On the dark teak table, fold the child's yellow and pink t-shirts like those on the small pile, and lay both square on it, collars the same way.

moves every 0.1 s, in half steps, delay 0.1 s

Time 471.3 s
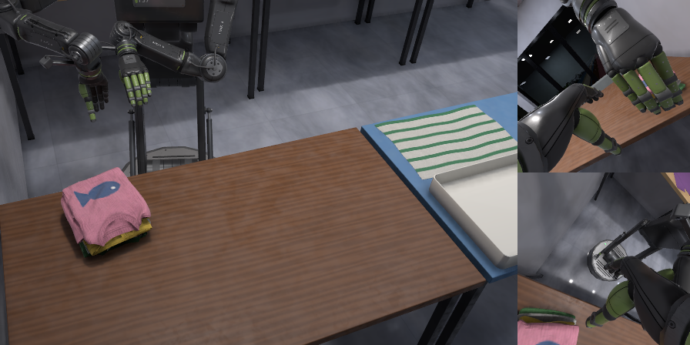C543 R397736560510593466473536589096t515488623i521606624m504606625r488607621l472604603e340678593 L424735576518587453469550581096t515512623i521394624m504394626r487393622l472396602e478735628

hold
hold
hold
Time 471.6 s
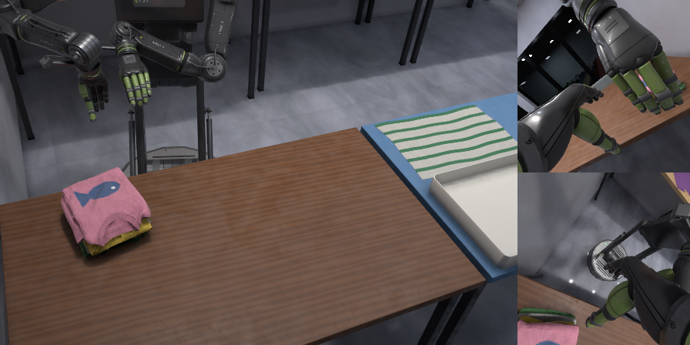C543 R397736560510593466473536589096t515488623i521606624m504606625r488607621l472604603e340678593 L424735576518587453469550581096t515512623i521394624m504394626r487393622l472396602e478735628

hold
hold
hold
hold
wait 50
done
